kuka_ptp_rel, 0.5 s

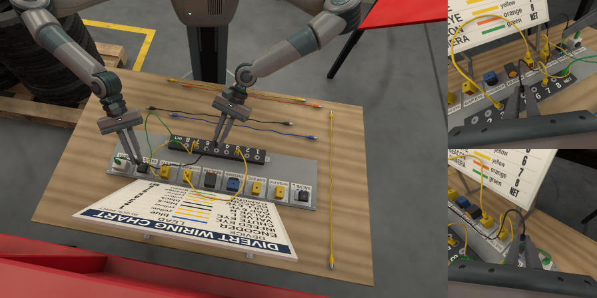R joints 108 45 -115 99 -113 41 50, 796 -235 975, 67 23 -71, 32 -95 0, 13. L joints 111 29 -120 109 -125 39 71, 725 44 954, 60 -36 -71, -52 -85 0, 14. Torso joints 632. Base. Camera 1111 37 1773, -40 3 -92, 3 100 2

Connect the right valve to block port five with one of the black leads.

R: PTP_REL {A1 -2.23, A2 -0.11, A3 -0.01, A4 -0.45, A5 -2.59, A6 -1.14, A7 1.31}
R: GRIP(0.0)
L: PTP_REL {A1 -2.88, A2 -0.01, A3 0.04, A4 -0.24, A5 -3.92, A6 0.17, A7 1.84}
L: GRIP(0.3)
